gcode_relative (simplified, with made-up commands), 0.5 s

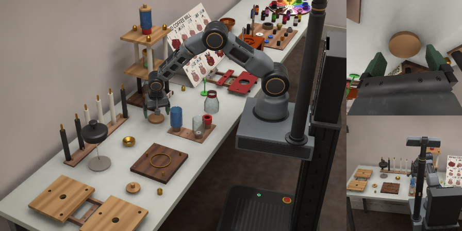R 577 47 865, 9 -14 -99, 85 53 0, 94. Base. Camera -12 1627 2006, 25 -78 -57, -96 -29 -3

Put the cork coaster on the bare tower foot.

G91 G1 X2.6 Y-1.4 Z-17.5 A-0.3 B-0.4 C0.5 S94.0
